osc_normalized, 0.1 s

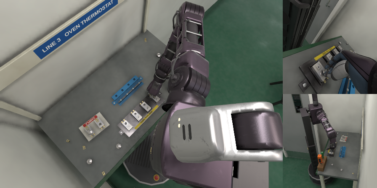R 129 -284 882, 0 0 -100, 26 96 0, 4, tips 12 30 105, 20 47 106, 5 46 106, -8 35 50, -18 34 45. Base. Camera 186 53 1824, 1 -32 -95, -97 -23 6

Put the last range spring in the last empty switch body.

[0.002, -0.002, -0.007, -0.011, 0.009, 0.000, 1.00, 0.000, 0.000, 0.000, 0.000, 0.000, 0.000, 0.000, 0.000, 0.000, 0.000, 0.000, 0.000, 0.000, 0.000, 0.000, 0.000, 0.000, 0.000]
